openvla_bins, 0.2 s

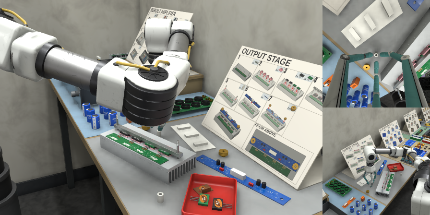R -9 55 1026, 0 93 37, -70 26 -67, 26, tips 0 -19 199, 17 10 199, -17 10 199. Base. Camera 1246, 0 -93 -36

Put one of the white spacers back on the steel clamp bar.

128 134 129 128 128 127 38 128 128 128 128 128 128 128 128 128 128 128 128
